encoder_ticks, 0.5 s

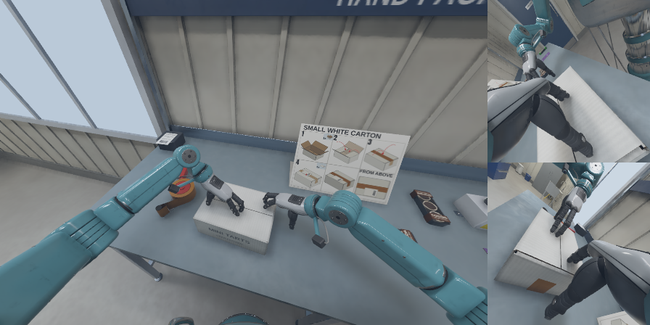R joints 21 41 -37 118 47 -53 -4, 420 -117 109, 14 17 -98, 63 75 22, 96, tips 15 -12 123, 21 95 127, 4 106 125. L joints 51 22 -49 82 82 -86 -65, 441 72 119, 0 -1 -100, 32 95 -1, 96, tips 15 12 123, 21 -102 125, 3 -107 125. Torso joints 406. Base. Head 0 42. Camera 121 0 619, 74 0 -67, 0 -100 0
2285,2514,1629,3395,2586,1441,2005,96,15,-12,123,21,95,127,4,106,125,2628,2301,1489,2986,2982,1071,1307,96,15,12,123,21,-102,125,3,-107,125,406,0,0,2048,2048,2526

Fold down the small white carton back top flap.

2420,2530,1676,3502,2668,1263,2110,96,15,-11,123,21,101,125,4,106,125,2712,2306,1526,3058,3031,983,1423,96,15,12,123,22,-106,124,3,-105,126,406,0,0,2048,2048,2526
